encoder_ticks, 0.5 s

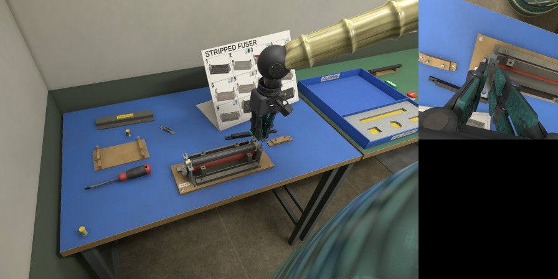R joints 140 70 20 127 -90 -64 64, 539 -419 130, 0 0 -100, 29 96 0, 14. Torso joints 702. Base. Camera 174 101 671, 55 -47 -69, -63 -78 3
3644,2841,2272,3488,1024,1323,2775,14,702,0,0,2048

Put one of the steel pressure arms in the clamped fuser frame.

3642,2842,2269,3489,1021,1326,2782,8,702,0,0,2048
